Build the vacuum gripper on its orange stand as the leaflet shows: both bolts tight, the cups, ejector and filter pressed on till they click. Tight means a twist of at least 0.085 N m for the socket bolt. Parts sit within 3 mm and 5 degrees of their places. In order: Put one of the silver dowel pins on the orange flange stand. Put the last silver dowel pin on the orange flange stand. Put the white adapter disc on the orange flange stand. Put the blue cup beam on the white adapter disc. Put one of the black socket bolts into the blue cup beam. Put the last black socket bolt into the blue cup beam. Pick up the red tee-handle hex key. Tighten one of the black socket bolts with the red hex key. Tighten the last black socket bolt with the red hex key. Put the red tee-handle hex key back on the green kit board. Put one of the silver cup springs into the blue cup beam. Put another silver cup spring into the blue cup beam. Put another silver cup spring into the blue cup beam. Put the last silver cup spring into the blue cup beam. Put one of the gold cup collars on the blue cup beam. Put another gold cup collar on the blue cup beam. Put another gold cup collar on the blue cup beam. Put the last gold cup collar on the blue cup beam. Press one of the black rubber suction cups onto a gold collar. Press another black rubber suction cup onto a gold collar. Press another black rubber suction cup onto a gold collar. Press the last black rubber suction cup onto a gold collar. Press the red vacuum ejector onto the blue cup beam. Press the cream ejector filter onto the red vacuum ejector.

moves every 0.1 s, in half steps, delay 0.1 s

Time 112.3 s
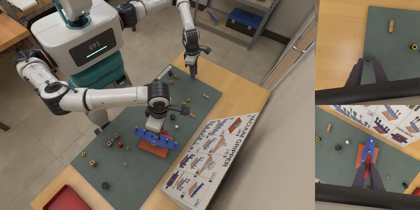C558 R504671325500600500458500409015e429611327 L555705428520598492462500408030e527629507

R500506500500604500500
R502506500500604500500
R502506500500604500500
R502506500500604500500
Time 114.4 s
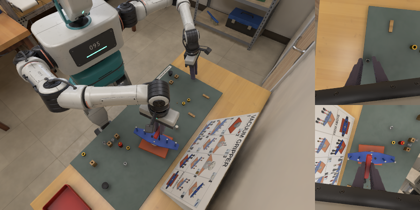C558 R504669326500600500407500536015e429608328 L555705428519598492462500408030e527629507

R500500500500394500500
R502500500500392500500
R500500500500392500500
R500500500500394500500
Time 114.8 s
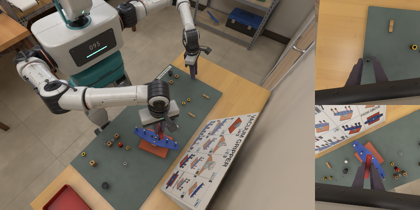C558 R504669325500600500410500457015e429610328 L555705428519598492462500408030e527629507

R500500500500394500500
R500500500500392500500
R500500500500392500500
R500500500500394500500
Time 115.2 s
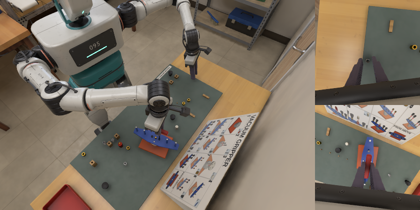C558 R504669325500600500469500405015e429611327 L555705428519598492462500408030e527629507

R500500500500394500500
R500500500500392500500
R500500500500392500500
R500500500500394502500
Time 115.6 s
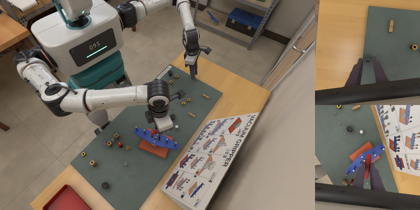C558 R504669325500600500548500412015e429612327 L555705428519598492462500408030e527629507

R500500500500394502500
R500500500500392500500
R500500500500392500500
R500498500500392500500
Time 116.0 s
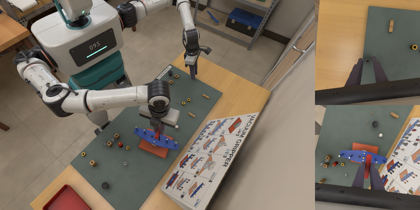C558 R504669325500600500597500474015e430613327 L555705428519598492462500408030e527629507

R500498500500394500500
R500500500500394500500
R500502500500392502500
R500500500500392502500
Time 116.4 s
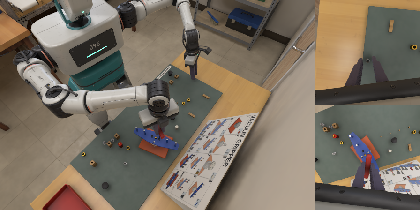C558 R504669325500600500586500552015e429614327 L555705428519598492462500408030e527629507

R500500500500400500500
R498504500500438500500
R498508500500478500500
R500510500
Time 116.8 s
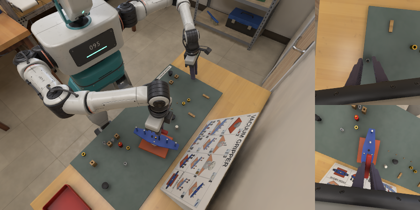C558 R504670325500600500535500594015e430614327 L555705428519598492462500408030e527629507

R500510500500508500500
R500506500500546500500
R500506500500586500500
R500506500500604500500e498492500
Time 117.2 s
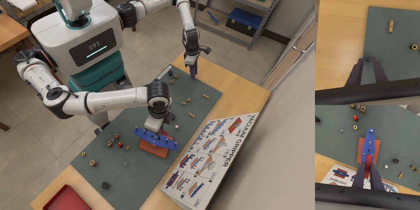C558 R504671326500600500546500589015e430615326 L555704428520598492462500408030e527629507

R500506500500608500500
R500506500500610500500
R500506500500610500500
R500506500502608500500
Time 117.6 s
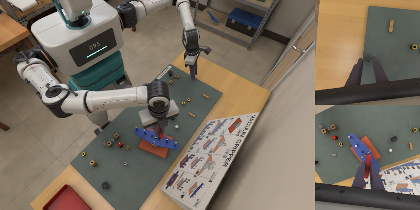C558 R504671326500600499596500529015e429613327 L555705428520598492462500408030e527629507

R500506500502608500500
R500506500500610500500
R500506500500610500500
R500506500500608500500
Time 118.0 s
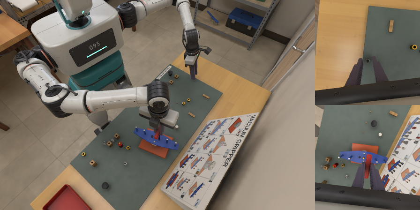C558 R504671325500600500587500451015e429613327 L555705428520598492462500408030e527629507

R500506500500608500500
R500506500500610500500
R502506500500610500500
R502506500500608500500
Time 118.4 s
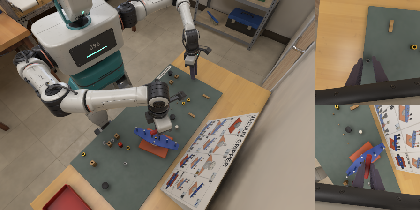C558 R504671326500600500525500403015e429612327 L555705428520598492462500408030e527629507

R500506500500608500500
R500506500500610500500
R500506500500610500500
R502506500500608500500
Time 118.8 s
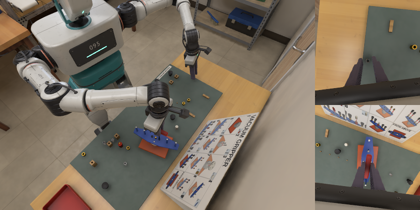C558 R504671326500600500447500415015e429611327 L555705428520598492462500408030e527629507

R502506500500608500500
R500506500500610500500e498488502
R500506500498610500500
R500506500498608500500
